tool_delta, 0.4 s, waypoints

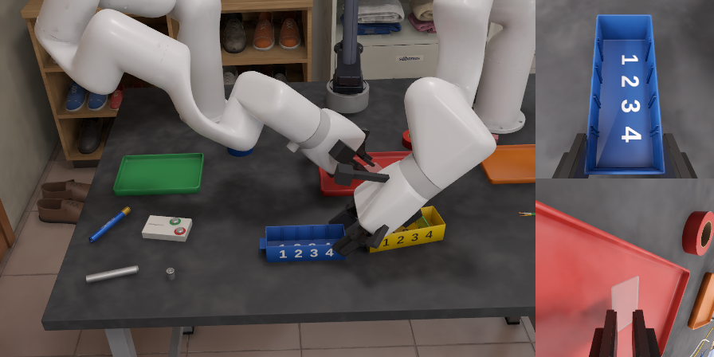R 156 695 963, 64 71 31, 64 -71 30, 11. L 106 697 762, -70 71 -1, -1 0 100, 51. Camera 1616, -2 60 80, 100 4 0

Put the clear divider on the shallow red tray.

R499501498501499500500 L499500501501500501521
